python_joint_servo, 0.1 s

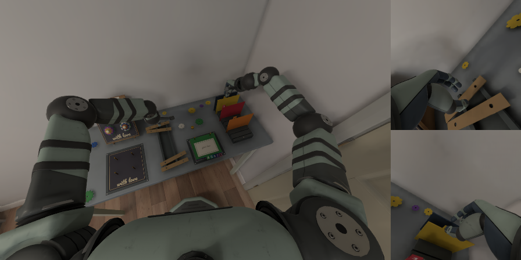R joints 74 39 117 67 55 22 -75, 675 -232 160, 8 21 -98, 100 -1 8, 5, tips 13 27 104, 13 52 106, 5 37 62, -8 34 55. L joints 99 15 44 81 45 22 -6, 604 158 42, 0 0 -100, -96 -28 0, 28, tips 12 -19 105, 20 -60 106, 5 -59 106, -9 -34 56. Torso joints 764. Base. Head -6 57. Camera 125 -8 683, 53 -5 -84, -10 -99 0
right.servo_j([1.295, 0.684, 2.035, 1.175, 0.957, 0.380, -1.312])
right.gripper.move(0.005)
right.move_thumb(0.013, 0.027, 0.104)
right.move_index(0.013, 0.052, 0.106)
right.move_middle(0.005, 0.037, 0.062)
right.move_ring(-0.008, 0.034, 0.055)
left.servo_j([1.737, 0.262, 0.776, 1.414, 0.777, 0.384, -0.106])
left.gripper.move(0.028)
left.move_thumb(0.012, -0.019, 0.105)
left.move_index(0.020, -0.060, 0.106)
left.move_middle(0.005, -0.059, 0.106)
left.move_ring(-0.009, -0.034, 0.056)
torso.move(0.764)
base.move(0.000, 0.000, 0.000)
head.move(-0.101, 1.002)

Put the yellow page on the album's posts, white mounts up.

right.move_thumb(0.012, 0.026, 0.104)
right.move_index(0.013, 0.053, 0.105)
right.move_middle(0.005, 0.036, 0.062)
left.servo_j([1.726, 0.258, 0.772, 1.409, 0.770, 0.389, -0.106])
left.move_thumb(0.013, -0.018, 0.105)
left.move_ring(-0.009, -0.034, 0.055)
